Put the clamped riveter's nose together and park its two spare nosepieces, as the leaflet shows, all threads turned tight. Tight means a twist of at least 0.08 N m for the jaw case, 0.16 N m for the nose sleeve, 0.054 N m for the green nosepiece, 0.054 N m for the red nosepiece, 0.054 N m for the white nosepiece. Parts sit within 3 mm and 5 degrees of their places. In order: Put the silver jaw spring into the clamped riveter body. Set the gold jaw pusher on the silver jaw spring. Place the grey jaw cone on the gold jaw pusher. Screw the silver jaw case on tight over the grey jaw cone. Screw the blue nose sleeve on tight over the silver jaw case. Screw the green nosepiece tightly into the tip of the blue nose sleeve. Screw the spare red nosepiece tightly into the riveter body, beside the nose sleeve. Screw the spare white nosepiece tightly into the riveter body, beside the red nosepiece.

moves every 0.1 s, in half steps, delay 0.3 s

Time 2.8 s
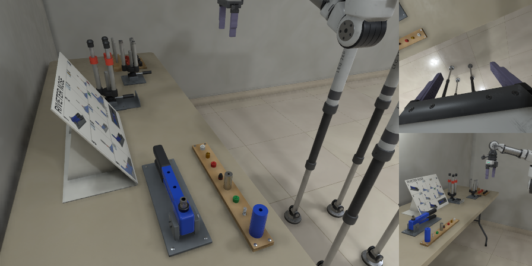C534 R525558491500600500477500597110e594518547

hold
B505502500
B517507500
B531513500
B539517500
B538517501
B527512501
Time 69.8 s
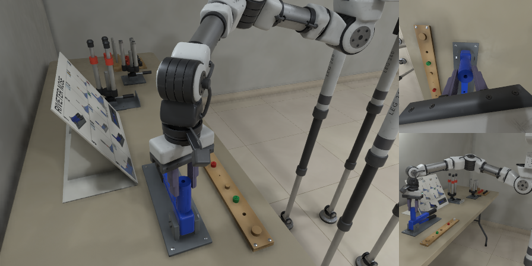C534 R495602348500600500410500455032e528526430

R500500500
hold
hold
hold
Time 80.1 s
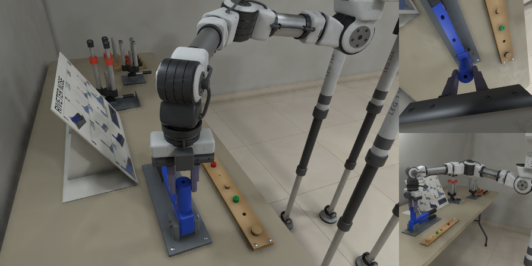C534 R495603348500600500600500493031e525535432

R500502500500624500500
R500502500500624500500
R500502500500624500500
R500502500500624500500
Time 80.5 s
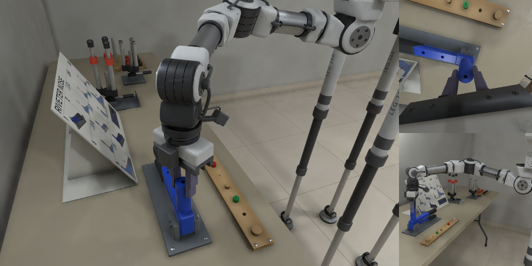C534 R495603348500600500558500418031e526533432

R500502500500624500500
R500502500500624500500
R500502500500624500500
R500502500500616500510
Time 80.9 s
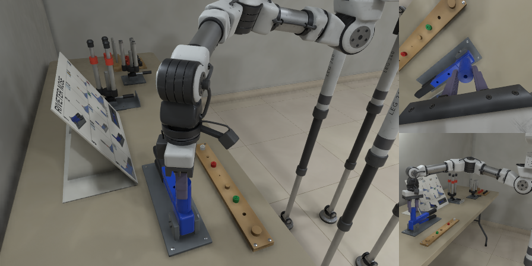C534 R495603348500600500462500407031e526530431

R500502500500574500500
hold
R500502500500504500500
hold
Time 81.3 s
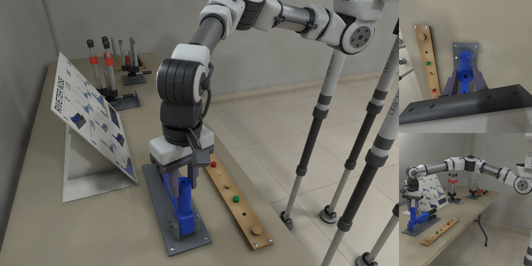C534 R495603348500600500410500456031e527528431

R498500500500500500500
hold
R500498500
hold
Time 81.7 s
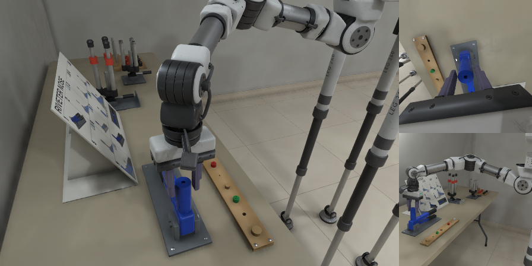C534 R495603348500600500408500460041e527528431

hold
hold
R500500500500452500500
R500500500500404500500
R500500500500382500500
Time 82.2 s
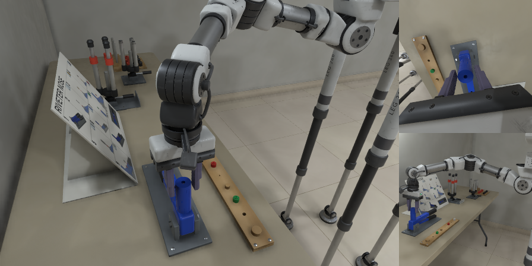C534 R495603348500600500408500460041e527528431

R500500500500380500500
R500500500500380500500
R500500500500380500500
R500502500500380500500
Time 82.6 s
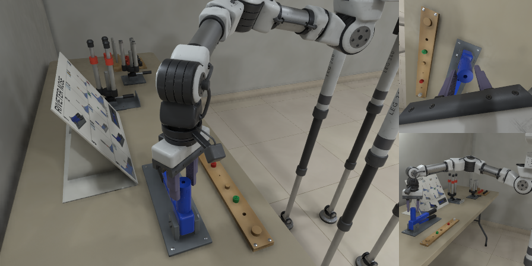C534 R495603348500600500460500408041e526530431

R500500500500378500500
R500500500500378500500
R500500500500380500500
R500500500500380500500
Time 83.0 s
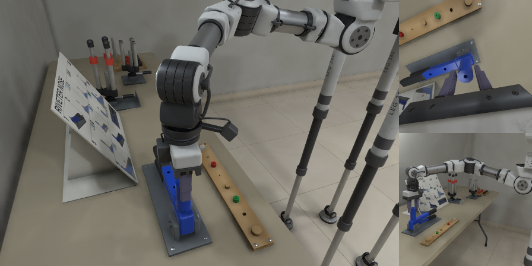C534 R495603348500600500544500410041e526533432

R500500500500380500500
R500500500500380500500
R500502500500380500500
R500500500500380500500
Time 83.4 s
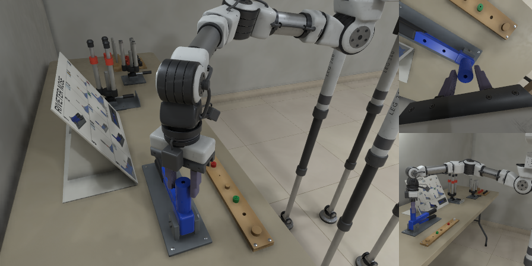C534 R495603348500600500599500486041e525536432

R500500500500380500500
R500500500500380500500
R500500500500380500500
R500500500500380498500
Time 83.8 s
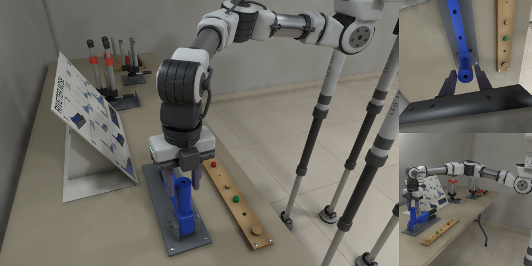C534 R495603348500600500575500566041e525538433

R500500500500380498500
R500500500500378500500
R500500500500386500481
R500500500500428500500
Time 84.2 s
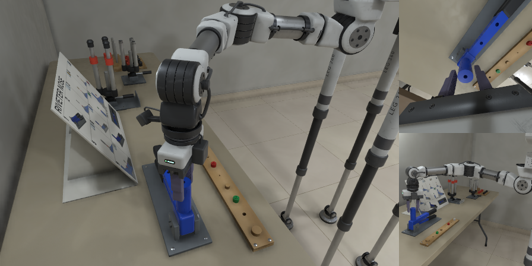C534 R495603348501600500509500600041e525539433

R500500500500472500500
hold
R500500500
hold
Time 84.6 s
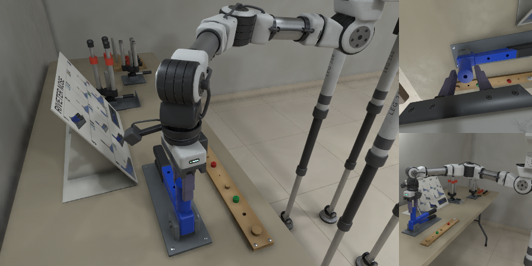C534 R495603348500600500456500590031e525540433

R500500500500508500500
R500500500500548500500
R500500500500592500500
R500500500500616500500
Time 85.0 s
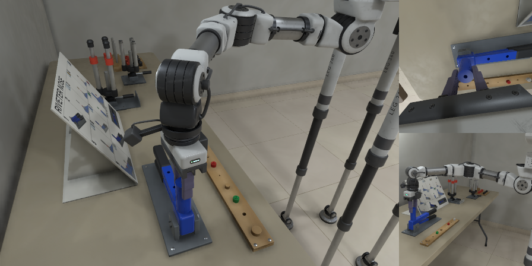C534 R495603348500600500458500591031e525540433

R500500500500620500500
R500500500500620500500
R500500500500620500500
R500500500500620500500
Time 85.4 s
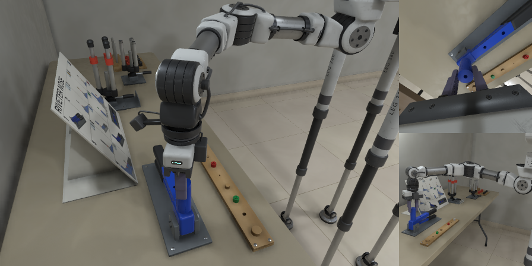C534 R495603348500600500540500592031e525539433

R500500500500620500500
R500500500500620500500
R500500500500622500500e503484496
R500500500500622500500
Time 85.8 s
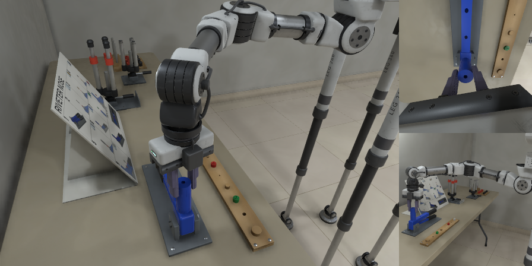C534 R495603348500600500592500539031e525537433

R500500500500620500500
R500500500502620500500
R500500500500620500500
R500500500500620500500
